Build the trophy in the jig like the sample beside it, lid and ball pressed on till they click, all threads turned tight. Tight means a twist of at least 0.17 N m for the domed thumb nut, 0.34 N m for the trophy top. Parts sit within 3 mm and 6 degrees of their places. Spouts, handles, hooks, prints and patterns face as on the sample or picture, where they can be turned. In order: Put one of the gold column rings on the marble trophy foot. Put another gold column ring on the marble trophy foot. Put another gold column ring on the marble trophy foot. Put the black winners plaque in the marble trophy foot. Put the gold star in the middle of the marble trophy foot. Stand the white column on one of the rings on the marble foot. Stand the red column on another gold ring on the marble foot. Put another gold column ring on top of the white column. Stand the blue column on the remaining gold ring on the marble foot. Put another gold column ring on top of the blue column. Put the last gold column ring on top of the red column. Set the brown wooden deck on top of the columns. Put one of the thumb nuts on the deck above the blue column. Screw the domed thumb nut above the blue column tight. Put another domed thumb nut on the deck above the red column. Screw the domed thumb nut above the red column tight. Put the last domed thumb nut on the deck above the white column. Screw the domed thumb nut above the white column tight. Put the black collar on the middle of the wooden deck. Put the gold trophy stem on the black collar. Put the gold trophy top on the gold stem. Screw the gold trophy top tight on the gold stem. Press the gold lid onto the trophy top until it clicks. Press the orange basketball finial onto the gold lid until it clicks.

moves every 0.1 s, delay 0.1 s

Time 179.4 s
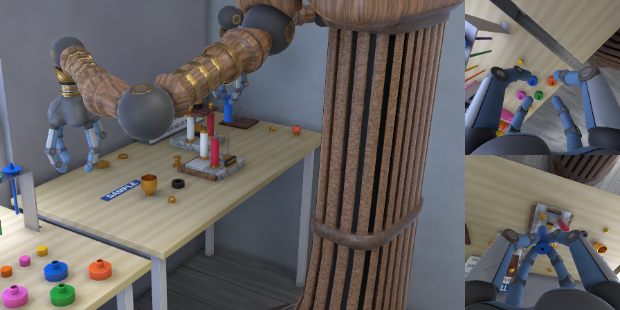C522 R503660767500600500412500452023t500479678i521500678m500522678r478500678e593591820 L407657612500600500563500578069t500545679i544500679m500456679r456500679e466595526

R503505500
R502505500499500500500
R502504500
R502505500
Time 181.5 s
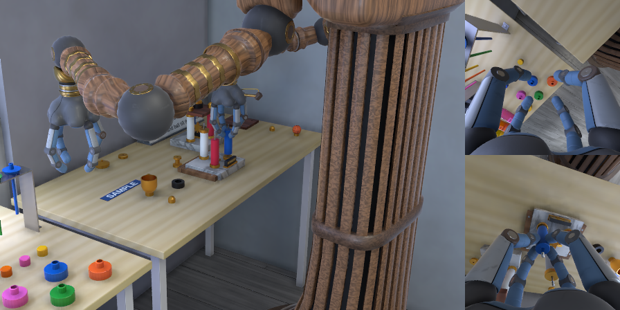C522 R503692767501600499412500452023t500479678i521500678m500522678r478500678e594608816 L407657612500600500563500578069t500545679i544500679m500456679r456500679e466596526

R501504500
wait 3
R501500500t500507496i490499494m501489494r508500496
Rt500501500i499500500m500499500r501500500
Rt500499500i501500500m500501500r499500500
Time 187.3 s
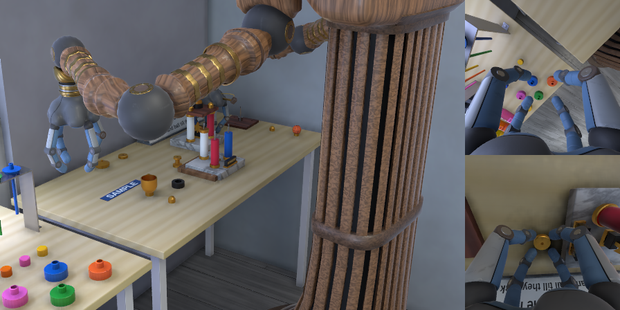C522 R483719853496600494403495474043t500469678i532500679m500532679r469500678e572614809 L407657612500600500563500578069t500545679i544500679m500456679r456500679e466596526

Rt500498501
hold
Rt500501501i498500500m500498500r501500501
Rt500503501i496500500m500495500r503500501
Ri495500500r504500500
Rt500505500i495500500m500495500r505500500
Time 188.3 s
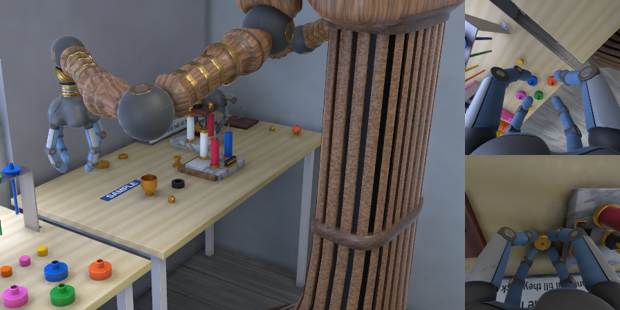C522 R483719853497600495403496474033t500473679i527500678m499526679r473500678e572614809 L407657612500600500563500578069t500545679i544500679m500456679r456500679e466596526

R501501499i490500495
R501495499
R501488499i491500496m501491496
R502474500
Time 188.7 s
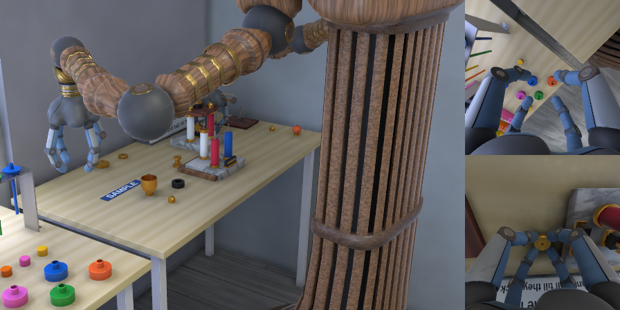C522 R483718853497600495403495474032t500474678i526500678m500525678r474500677e573614810 L407657612500600500563500578069t500545679i544500679m500456679r456500679e466596526

R503462499e511482510
R507455495e517477513
R512454490e524479512
R522460484e533484511
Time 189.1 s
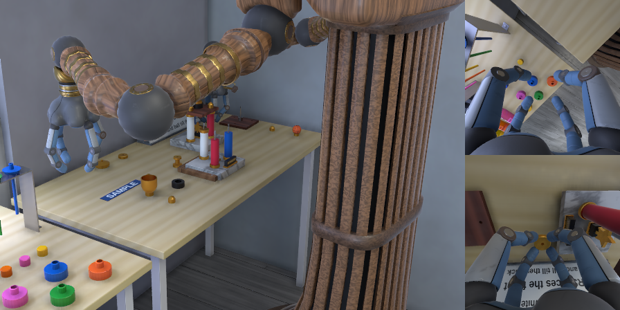C522 R485702852496600495403495474032t500474678i526500678m500525678r474500677e583605815 L407657612500600500563500578069t500545679i544500679m500456679r456500679e466596526

R530468478e541488509
R536478472e545493506
R539484469499501500500e545496503
R539488467e543499500
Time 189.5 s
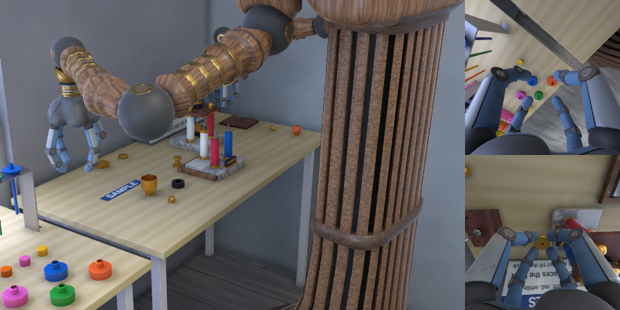C522 R498690842496600496403495475032t500474678i526500678m500525678r474500677e603601819 L407657612500600500563500578069t500545679i544500679m500456679r456500679e466596526

R537489465e540500498
R532489462e533497498
R528487459
R521486455
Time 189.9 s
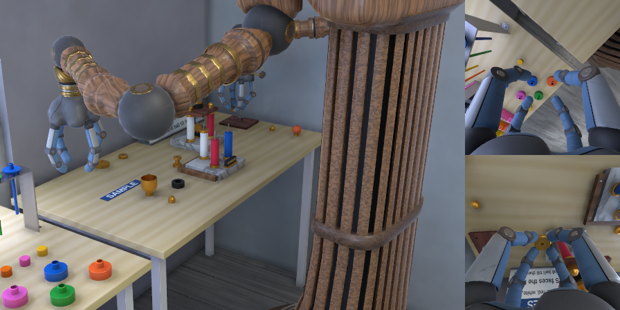C522 R512684826495600496403494475032t500474678i526500678m500525678r474500677e620599818 L407657612500600500563500578069t500545679i544500679m500456679r456500679e466596526

R515487453
R508487452498501499500e504498500
R501487451
R493487451
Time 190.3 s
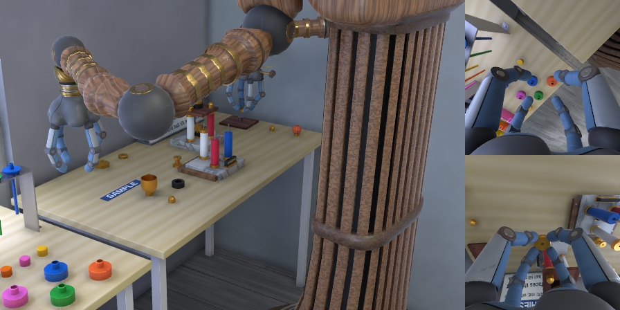C522 R518678806495600495403494476032t500474678i526500678m500525678r474500677e624599817 L407657612500600500563500578069t500545679i544500679m500456679r456500679e466596526

R488487451
R483488453e470501504
R481489455e466500504
R481491457e464503502
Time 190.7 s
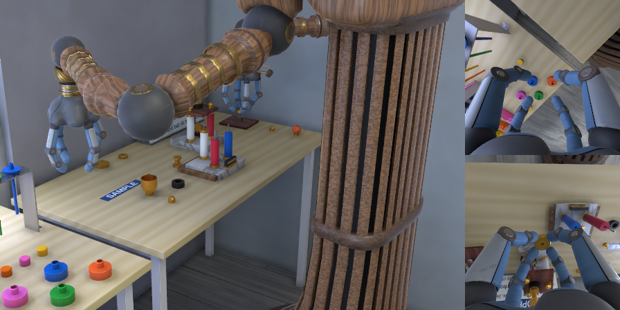C522 R512673785496600495403495476032t500474678i526500678m500525678r474500677e613599819 L407657612500600500563500578069t500545679i544500679m500456679r456500679e466595526

R482494459e464506500
R485501467e470507499
R490508476500501501500
R496511488
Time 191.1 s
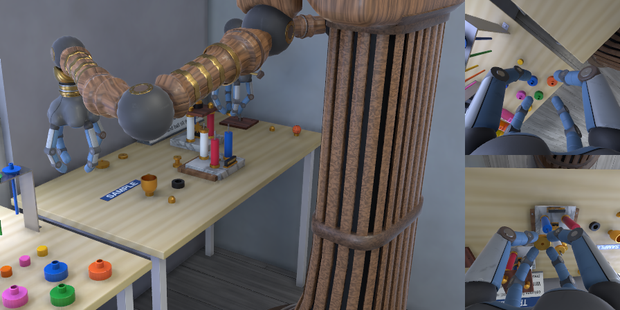C522 R504672769496600495403495477032t500474678i526500678m500525678r474500677e600602818 L407657612500600500563500578069t500545679i544500679m500456679r456500679e466596526

R500511497
R502507501
hold
R501500500
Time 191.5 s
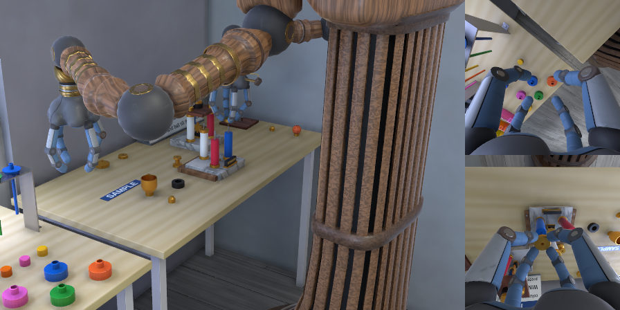C522 R503676767496600495403495477032t500474678i526500678m500525678r474500677e600604818 L407657612500600500563500578069t500545679i544500679m500456679r456500679e466596526

hold
hold
Rr508499497
hold
hold
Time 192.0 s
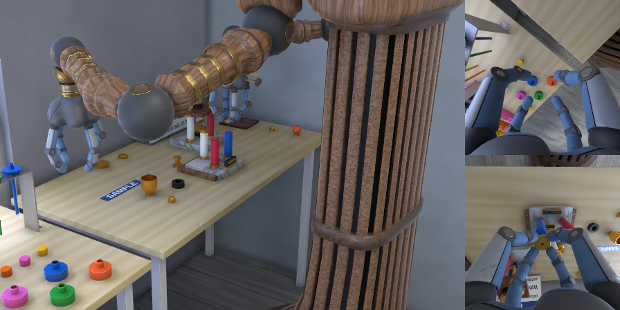C522 R503676767496600495403494477032t500474678i526500678m500525678r474500678e600604817 L407657612500600500563500578069t500545679i544500679m500456679r456500679e466596526

R501500500
R501503500499500500500
R501505501
R502505501
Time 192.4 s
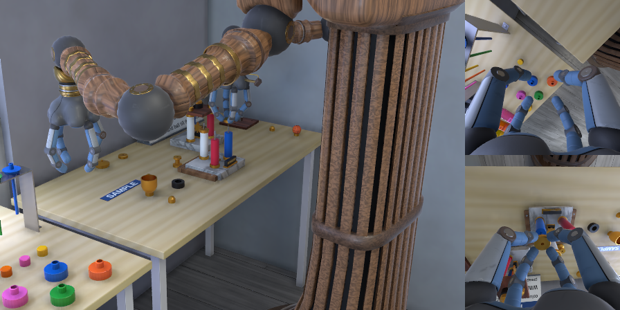C522 R503677767496600494403494477032t500474678i526500678m500525678r474500678e600605817 L407657612500600500563500578069t500545679i544500679m500456679r456500679e466596526

R502505501
R501505500
R501504500
hold
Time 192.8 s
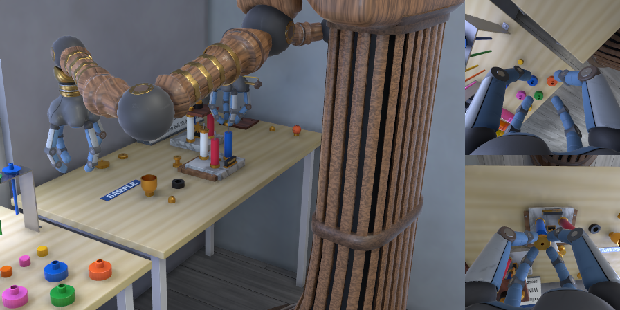C522 R503679767496600494403494477032t500474678i526500678m500525678r474500678e600606817 L407657612500600500563500578069t500545679i544500679m500456679r456500679e466596526

hold
hold
R501504500
R501508500
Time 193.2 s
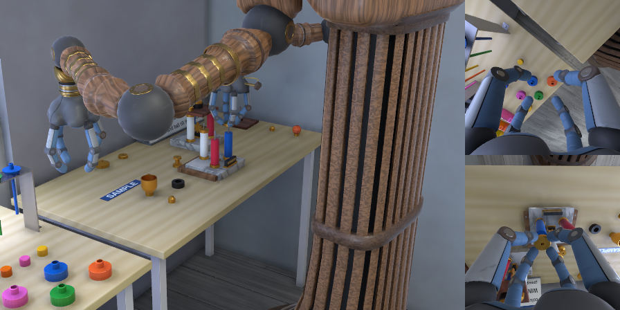C522 R503681767496600494403494477032t500474678i526500678m500525678r474500678e600607817 L407657612500600500563500578069t500545679i544500679m500456679r456500679e466596526

R502510500
R502511500
R501510500m501490495r508501496
R501509500
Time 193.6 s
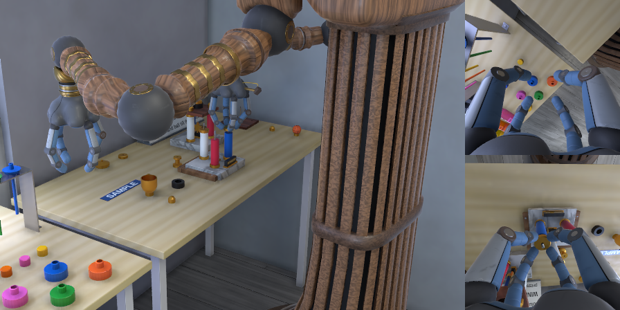C522 R503685767496600494403494477032t500474678i526500678m500525678r474500678e601610816 L407657612500600500563500578069t500545679i544500679m500456679r456500679e466596526

hold
hold
hold
hold
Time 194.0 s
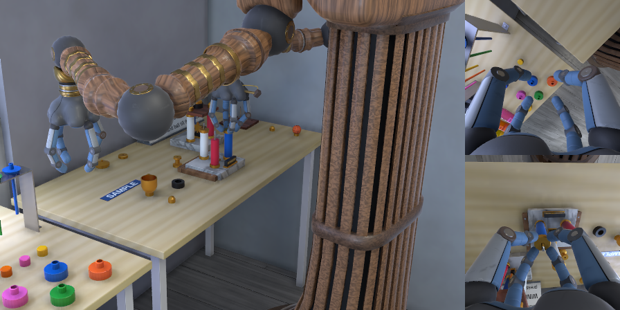C522 R503687767496600494403494477032t500474678i526500678m500525678r475500677e601610816 L407657612500600500563500578069t500545679i544500679m500456679r456500679e466596526

R502500500t500503499i495500498m500495498r504500498
R502501500t500501500i499500500m500499500r501500500
R501500500t500499500i501500500m500501500r499500500
Rt500498500i502500500m500501500r499500500
R501499500t500498500i502500500m500502500r498500500
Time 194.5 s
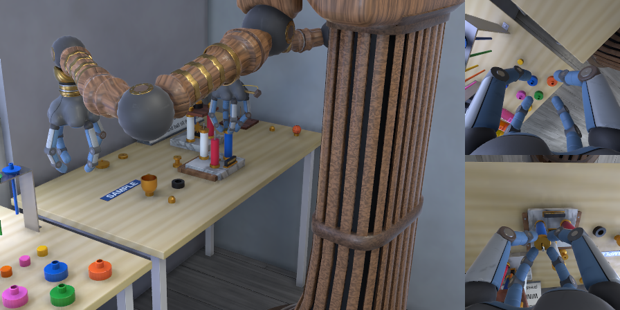C522 R503687767496600494403494477035t500472678i528500678m500527678r473500678e601610816 L407657612500600500563500578069t500545679i544500679m500456679r456500679e466596526

R502498500t500497500i503500500m500503500r497500500
R502493500t500491500i509500500m500510500r491500500e499494502
R501486501t500488500i513500500m500513500r487500500e498491503
R499480501499501500500t500490501i511500501r489500501e496490503
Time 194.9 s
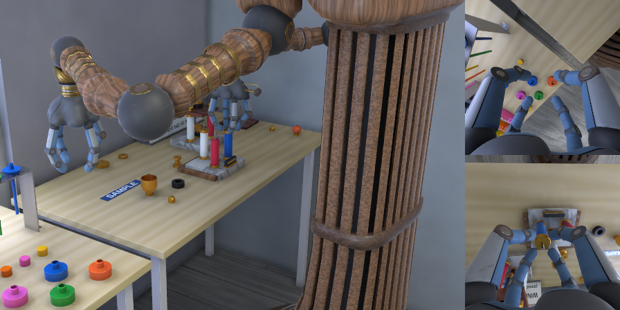C522 R503684767496600494403494477052t500463678i535500678m500535678r465500678e601608816 L407657612500600500563500578069t500545679i544500679m500456679r456500679e466595526

R497478500499502499500
R489481501499506498500m500503501
R480488503498512497500
R470495505497517495500
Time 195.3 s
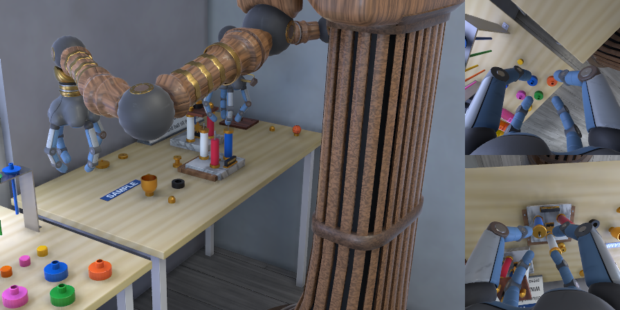C522 R498676768498600492401497488064t500458679i542500679m500542679r459500679e594605817 L407657612500600500563500578069t500545679i544500679m500456679r456500679e466596526

R463498506496521495500
R456500507494525494500e458504492
R452500507493528494500e457504490
R449500508493529495500r499500500e458506487
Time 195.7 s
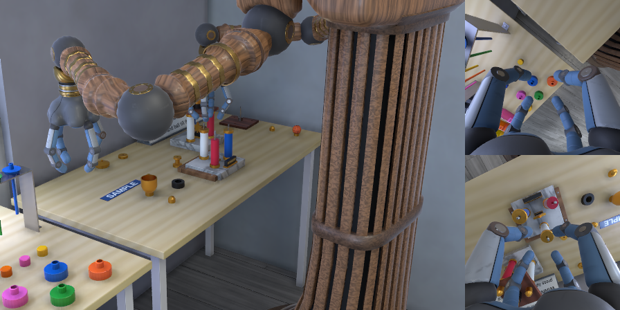C522 R479676770503599483403507524064t500458679i542500679m500542679r459500679e576607813 L407657612500600500563500578069t500545679i544500679m500456679r456500679e466596526

R449500508492530496500e462507485
R450501508492530498500e466507485
R450501508492530499500e469507485
R450501509491530500500e472507485
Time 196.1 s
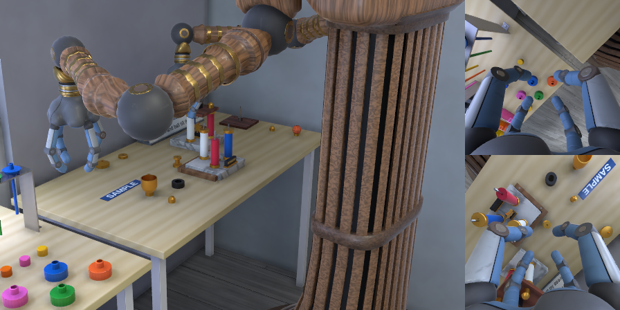C522 R456676773499595470424519562064t500458679i542500679m500542679r458500679e561610806 L407657612500600500563500578069t500545679i544500679m500456679r456500679e466596526

R450500509491530501500e475506485
R450500509491530503500e477507485
R450500508491531504500e480508485
R451501508491531505500e483509486
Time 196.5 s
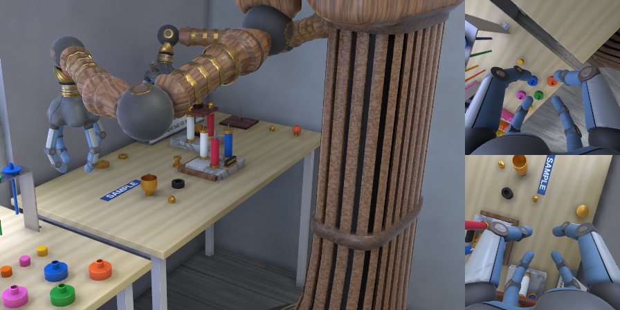C522 R432676776482590460459530586064t500458679i542500679m500542679r458500679e550612800 L407657612500600500563500578069t500545679i544500679m500456679r456500679e466595526

R451500508492530506500
R453500507493529506500
R456501506494527507500
R463507506496524507500
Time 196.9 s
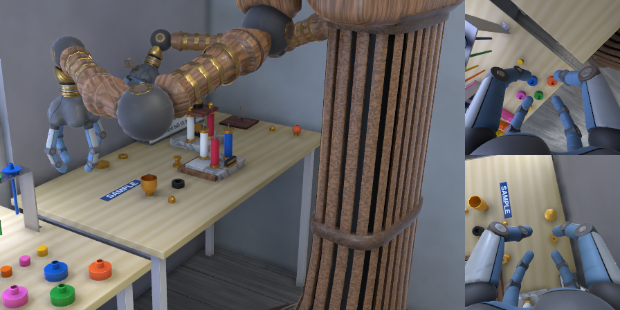C522 R410677779460583461495540591064t500458679i542500679m500542679r458500679e543616794 L407657612500600500563500578069t500545679i544500679m500456679r456500679e466595526

R471514505497519506500
R481524503499513505500e494513488
R489533503500508504500e495513488
R496537501500504503500
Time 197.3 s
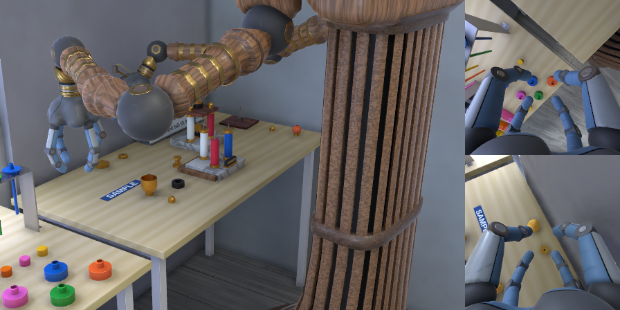C522 R400687780448579468512544589064t500458679i542500679m500542679r458500679e540621788 L407657612500600500563500578069t500545679i544500679m500456679r456500679e466596526

R500536500
R502535501
R502533500
R502527500
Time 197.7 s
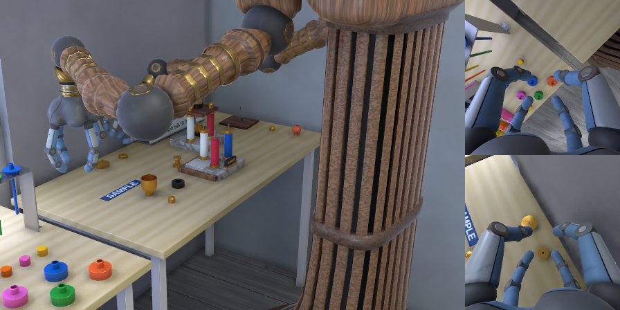C522 R400703780447579468513544589064t500458679i542500679m500542679r458500679e538627782 L407657612500600500563500578069t500545679i544500679m500456679r456500679e466595526

R501517500
R501508500
hold
hold
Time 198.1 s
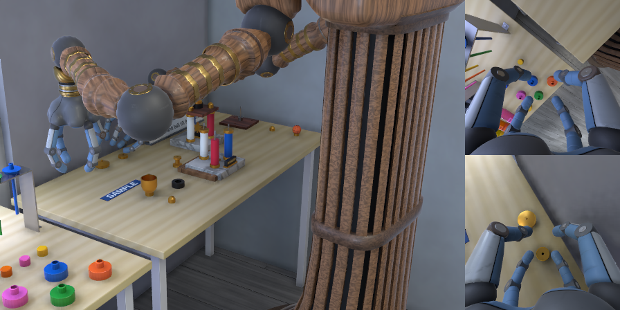C522 R399708780447579469513544589064t500458679i542500679m500542679r458500679e537629780 L407657612500600500563500578069t500545679i544500679m500456679r456500679e466595526

R502498500
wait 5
R502498499
hold
R502498500
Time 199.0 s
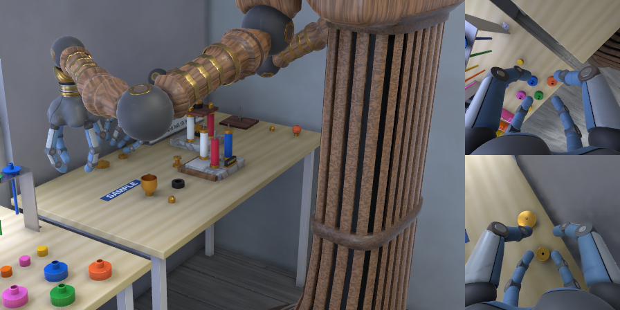C522 R400708780447579469513544589064t500458679i542500679m500542679r458500679e537629780 L407657612500600500563500578069t500545679i544500679m500456679r456500679e466596526

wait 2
R502503500
R503508501
R503513501e493499493
R503514502
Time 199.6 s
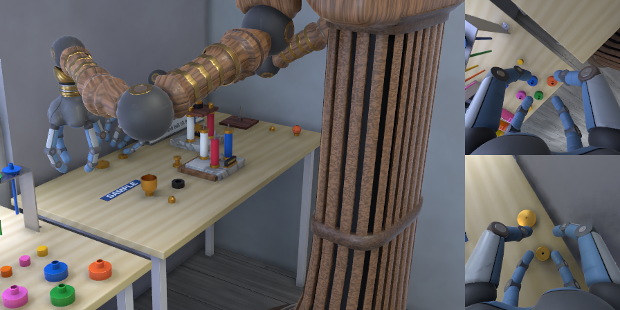C522 R400711781447579469513544589064t500458679i542500679m500542679r458500679e536629779 L407657612500600500563500578069t500545679i544500679m500456679r456500679e466596526

R502512501501501500500
R502508500
R502503500
hold
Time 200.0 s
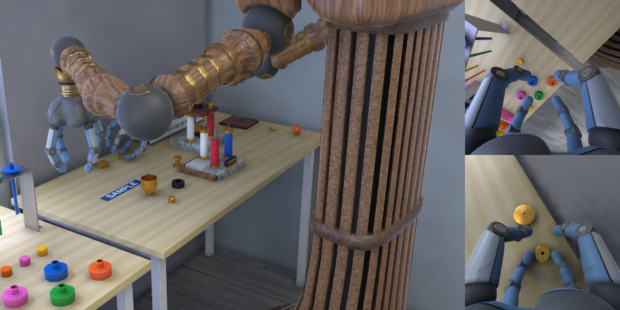C522 R400716781447579470513543589064t500458679i542500679m500542679r458500679e535630777 L407657612500600500563500578069t500545679i544500679m500456679r456500679e466595526

hold
Rm500491500r508500501
Rm500493501r507500501
Rm500491500r507500501
Rm500493499r509500499
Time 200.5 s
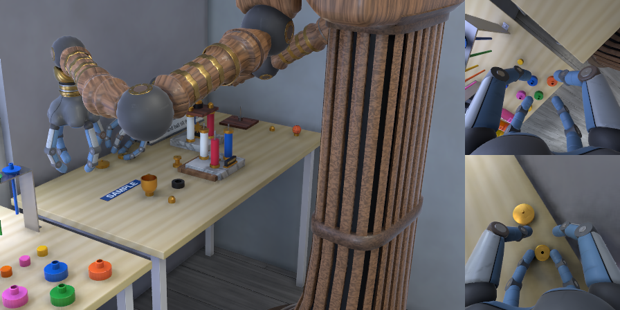C522 R400716781447579470513543589059t500458679i542500679m501537680r463499680e535630777 L407657612500600500563500578069t500545679i544500679m500456679r456500679e466596526

Rm499493497r511501497
Rm497494496r511503495
Rm494497497r507506496
Rm491498497r502509497
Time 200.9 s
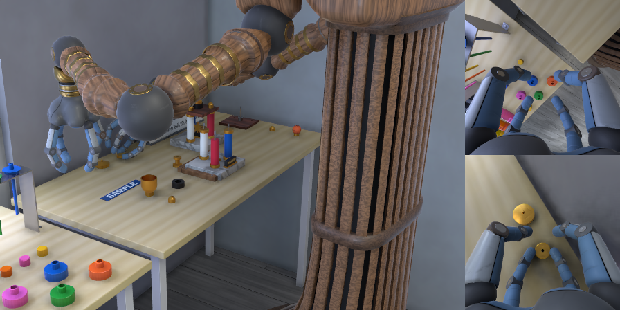C522 R400716781447579470513543589056t500458679i542500679m503534679r468497679e535630777 L407657612500600500563500578069t500545679i544500679m500456679r456500679e466595526

Rm488497497r499511498
hold
hold
hold
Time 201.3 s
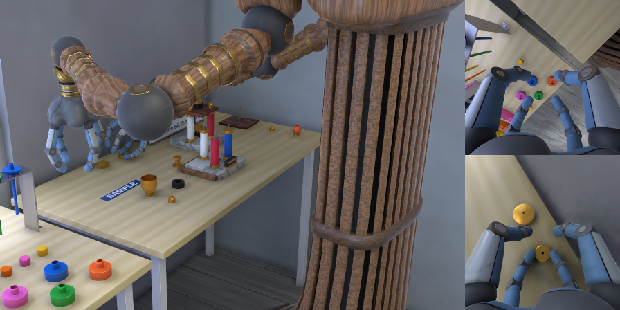C522 R400716781447579470513543589060t500458679i542500679m497538679r461502679e535630777 L407657612500600500563500578069t500545679i544500679m500456679r456500679e466595526

R502492500
R503485499
R510477497500498500500
R519473493500497500500
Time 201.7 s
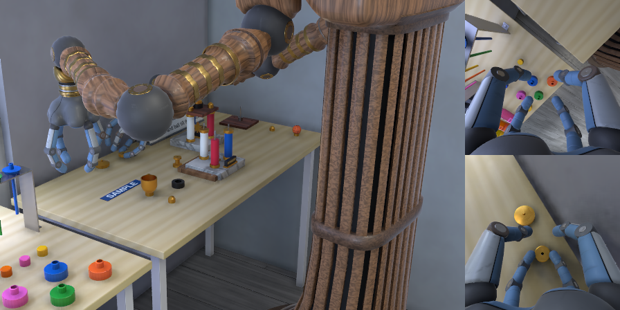C522 R401712781447579470513543589061t500458679i542500679m497539679r461503679e539630781 L407657612500600500563500578069t500545679i544500679m500456679r456500679e466595526

R531471488499495500500e534504524
R541473484499493500500e540506524
R546475482499492500500e542508520
R547477481499492500500e540508516
